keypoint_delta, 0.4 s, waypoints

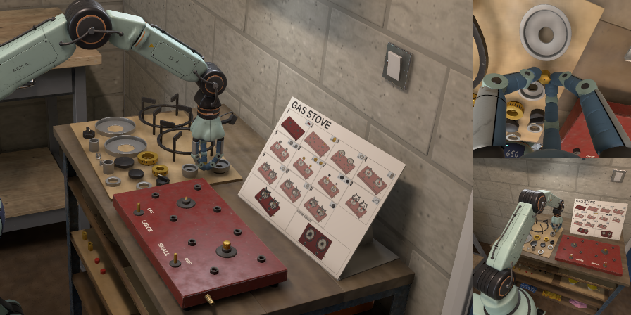R -22 939 1771, 0 100 0, 20 0 -98, 8, tips 0 -25 146, 5 2 147, -6 2 147. Base. Camera 988, 3 46 89, 100 -7 0

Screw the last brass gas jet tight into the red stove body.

R493448440490501501508501498t500509497i485493491m515493490 B500500500
